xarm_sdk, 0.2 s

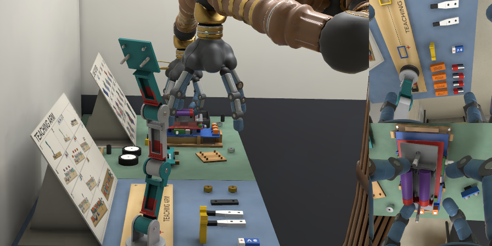R 551 -373 121, 0 3 -100, -64 -77 -2, 78, tips 0 -54 179, 44 0 176, 0 43 176, -56 3 178. L 479 333 287, 0 0 -100, -78 -63 0, 195, tips 0 110 179, 110 0 179, 0 -110 179, -110 0 179. Base. Camera 506 1751 652, 2 -96 -27, -100 -2 2
right.set_servo_cartesian([551.2, -373.3, 120.6, -179.0, 1.2, -40.0])
right.set_gripper_position(337)
right.move_thumb(0.0, -53.8, 178.5)
right.move_index(43.6, 0.0, 176.1)
right.move_middle(0.2, 43.3, 176.0)
right.move_ring(-55.7, 2.7, 178.3)
left.set_servo_cartesian([479.3, 333.1, 286.9, 179.9, -0.2, -51.2])
left.set_gripper_position(850)
left.move_thumb(0.0, 109.8, 178.8)
left.move_index(109.8, 0.0, 178.8)
left.move_middle(0.0, -109.8, 178.8)
left.move_ring(-109.8, 0.0, 178.8)
base.move(0.0, 0.0, 0.0)

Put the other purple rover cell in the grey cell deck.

right.set_servo_cartesian([552.0, -374.1, 118.9, -179.0, 0.8, -39.9])
right.set_gripper_position(275)
right.move_thumb(0.0, -51.8, 178.5)
right.move_index(43.5, 0.0, 176.1)
right.move_middle(0.2, 43.0, 176.3)
right.move_ring(-51.7, 0.7, 178.3)
left.set_servo_cartesian([479.5, 332.9, 286.9, 179.9, -0.2, -51.2])
base.move(0.1, -0.1, 0.0)
